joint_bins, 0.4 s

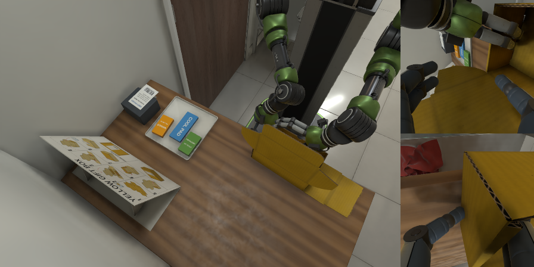R joints -39 -1 80 -36 -82 -38, 458 -12 29, 40 22 -89, -8 98 20, 4, tips 0 -10 143, 12 12 145, -12 10 145. L joints -1 -4 98 22 -83 -89, 478 48 167, 13 -88 -45, 15 47 -87, 79, tips 0 48 145, 12 -48 147, -12 -48 147. Torso joints 835. Base. Camera 930 103 979, -34 -32 -88, -55 83 -9

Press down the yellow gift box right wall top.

128 128 128 128 128 128 0 128 128 128 128 128 128 128 128 128 99 137 108 121 153 141 171 128 128 128 128 128 128 128 128 128 128 128 128 128
